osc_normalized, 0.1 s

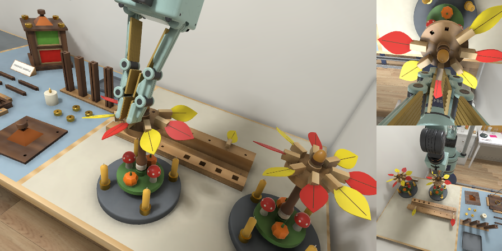R 621 -10 262, -36 3 -93, -6 -100 0, 11. Camera 303 -232 512, 77 26 -58, 42 -90 15

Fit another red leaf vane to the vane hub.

[0.000, 0.003, -0.016, 0.000, 0.000, 0.000, 1.00]
